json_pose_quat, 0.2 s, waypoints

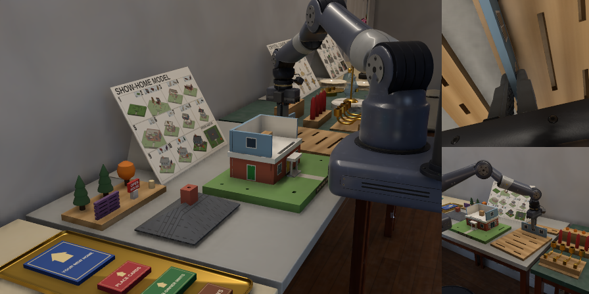R 497 -484 65, 0 0 -100, -99 11 0, 7. Base. Camera -77 1117 509, 44 -85 -30, -89 -45 -1
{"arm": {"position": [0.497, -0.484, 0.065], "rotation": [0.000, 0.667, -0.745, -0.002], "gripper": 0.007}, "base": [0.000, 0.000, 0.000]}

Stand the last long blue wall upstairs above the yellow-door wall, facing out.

{"arm": {"position": [0.496, -0.482, 0.071], "rotation": [0.000, 0.668, -0.744, -0.001], "gripper": 0.000}, "base": [0.000, 0.001, 0.000]}
